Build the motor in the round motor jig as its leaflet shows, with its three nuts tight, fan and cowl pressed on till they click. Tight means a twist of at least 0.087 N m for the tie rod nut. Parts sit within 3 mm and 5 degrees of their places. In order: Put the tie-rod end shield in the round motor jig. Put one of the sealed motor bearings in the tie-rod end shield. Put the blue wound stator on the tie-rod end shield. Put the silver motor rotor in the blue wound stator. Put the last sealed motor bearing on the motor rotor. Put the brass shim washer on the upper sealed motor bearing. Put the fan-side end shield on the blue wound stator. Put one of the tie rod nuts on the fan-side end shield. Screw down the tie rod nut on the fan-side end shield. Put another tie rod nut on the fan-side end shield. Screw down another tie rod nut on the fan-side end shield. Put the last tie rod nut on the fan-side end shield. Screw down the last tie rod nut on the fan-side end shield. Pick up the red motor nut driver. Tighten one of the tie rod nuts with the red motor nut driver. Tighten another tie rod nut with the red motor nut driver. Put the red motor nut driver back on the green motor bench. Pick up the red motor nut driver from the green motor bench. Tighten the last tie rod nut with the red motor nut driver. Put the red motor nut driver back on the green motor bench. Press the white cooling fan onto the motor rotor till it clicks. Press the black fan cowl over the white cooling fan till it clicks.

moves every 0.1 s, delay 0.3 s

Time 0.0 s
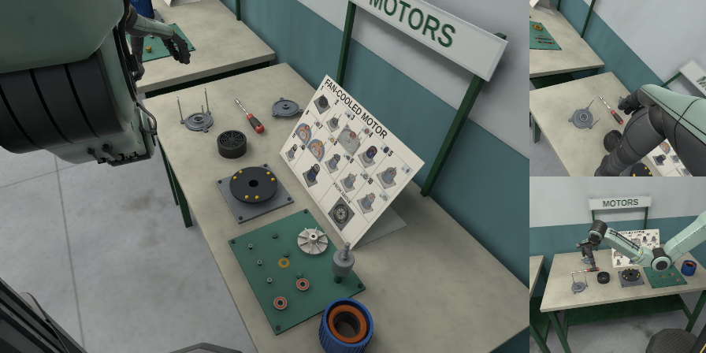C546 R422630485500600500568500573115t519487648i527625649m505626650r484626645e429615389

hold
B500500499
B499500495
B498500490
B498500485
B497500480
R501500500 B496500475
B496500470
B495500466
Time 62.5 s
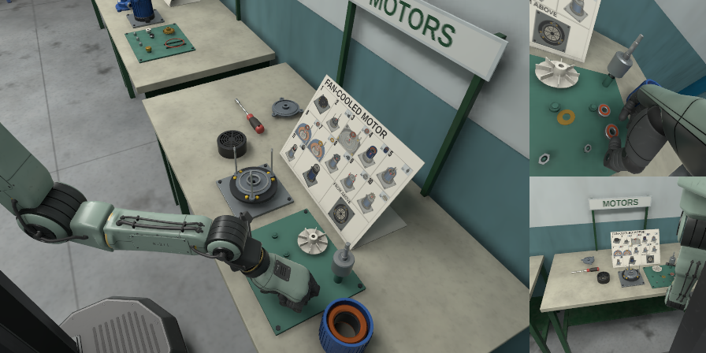C546 R510705349500600500598500479021t522529629i523584630m508553590r487548580e394639362

hold
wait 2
Rt500503500i500497500
Rt500505500i500495500
hold
Ri501495500
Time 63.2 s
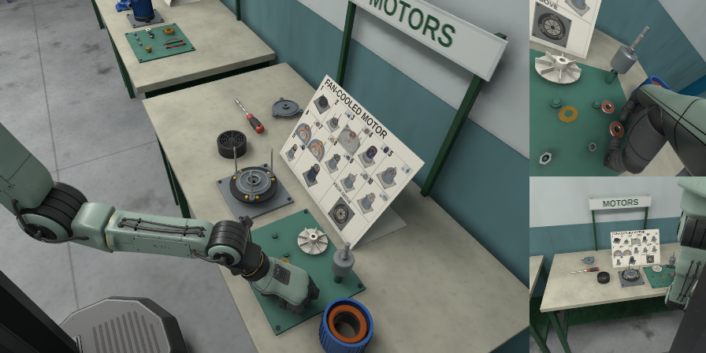C546 R510707349500600500598500479020t522529629i523584630m508553590r487548580e394639362

Ri501495500
Rt500496500
Rt500499499i500499499m500500499
Rt501502499i500499499m500500497r500501497
Rt500505499i500497499m500499496r500500496
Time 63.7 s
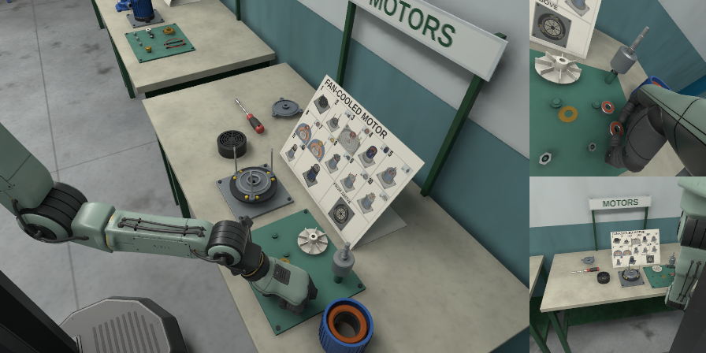C546 R510707349500600500598500479014t522532629i524577631m508553590r487548580e394639362

Rm500500496
Rt500504499i501495499m500500496r500500497
Rt500505498i501493498m500500496r500500497
Rt500506498m500500496r500500497
Rt500507497i501492497m500500496r500501497
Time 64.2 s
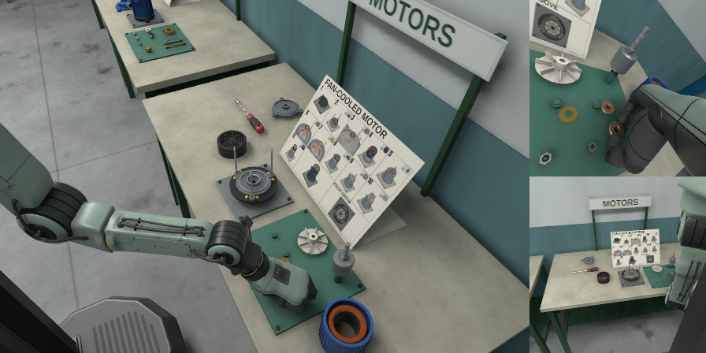C546 R510707350500600500598500479013t523533629i523577630m508553585r487548575e394639362

Rm500500496r500501497
hold
R500500500m500501497r500501497
R500497500
R500494500
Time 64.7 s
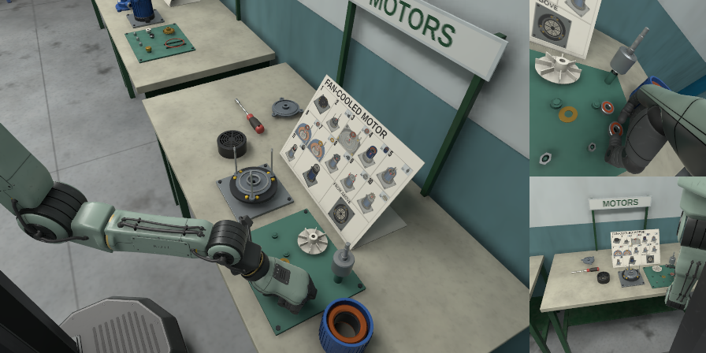C546 R510707349500600500598500479013t523533629i523577631m508553579r487549571e394639362

R500490500i502491496m500501499r500502498
R500487500
R500481500
R500475500
R500474500
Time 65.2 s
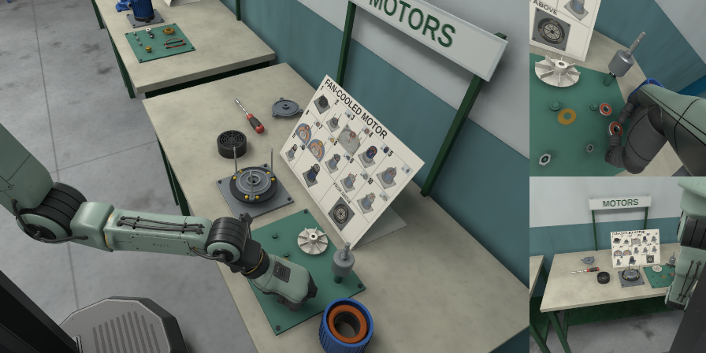C546 R510703349500600500598500479013t523533629i524577631m508554576r487552567e394640362

R500478500
R501485500
hold
hold
R500500500
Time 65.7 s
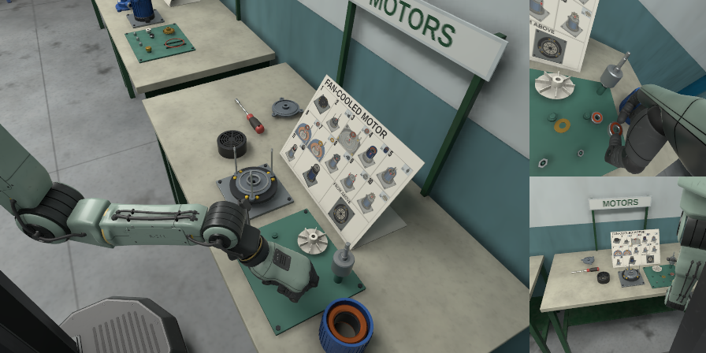C546 R510691349501600500598499479013t523533629i524577631m508554576r487552567e394640362

hold
R498498505
R496494514
R494490526
R491485537500499500500
R488482546
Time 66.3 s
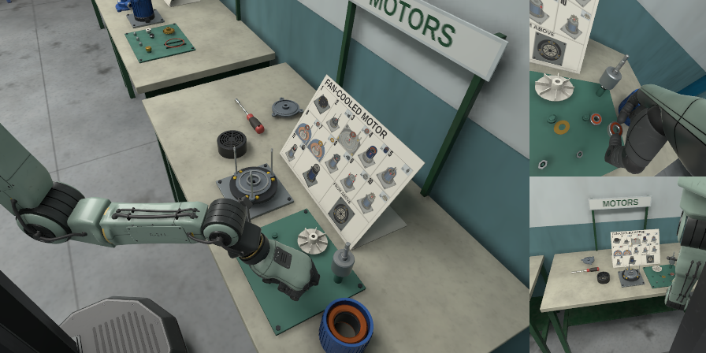C546 R509691351500600500598500479013t523533629i524577631m508554576r487552567e393640362

R487480551
R487479553501499500500
R487479554
R487479554
R487478554501499501500
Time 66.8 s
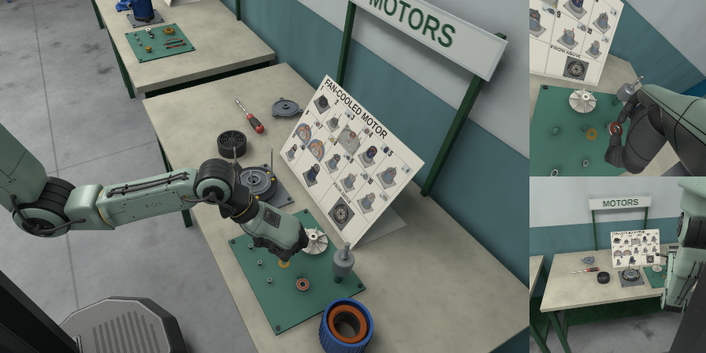C546 R504681374501600500598499480013t523533629i524577631m508554576r487552567e388641368

R487479554
R486480555500499500500
R486484556500498500500
R486491557
R487501554501499501500
